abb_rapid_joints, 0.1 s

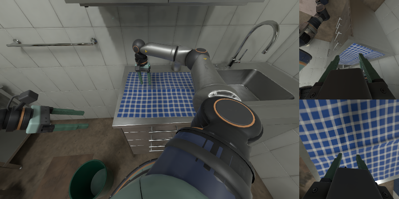R joints 88 61 -88 77 -93 97 -99, 466 -436 977, -10 -7 -99, -90 -42 12, 46. L joints 92 31 -91 93 125 -58 131, 429 -34 1052, -16 -69 -71, 98 -20 -2, 63. Torso joints 380. Head -48 48. Camera 93 -59 1399, 45 -50 -74, -74 -67 0
T_ROB_R: MoveAbsJ [88.1,61.2,-88.0,77.4,-93.2,96.6,-99.0], vmax, fine, tool0;
T_ROB_R: g_MoveTo 45.9;
T_ROB_L: MoveAbsJ [92.0,30.6,-91.5,92.5,125.1,-57.6,130.6], vmax, fine, tool0;
T_ROB_L: g_MoveTo 63.0;
Set_torso [380.3];
Set_head [-48.1,48.1];

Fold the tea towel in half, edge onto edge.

T_ROB_R: MoveAbsJ [89.6,56.2,-90.2,77.2,-91.2,92.5,-103.1], vmax, fine, tool0;
T_ROB_L: MoveAbsJ [92.3,30.6,-91.3,92.5,125.4,-57.9,130.7], vmax, fine, tool0;
Set_torso [377.0];
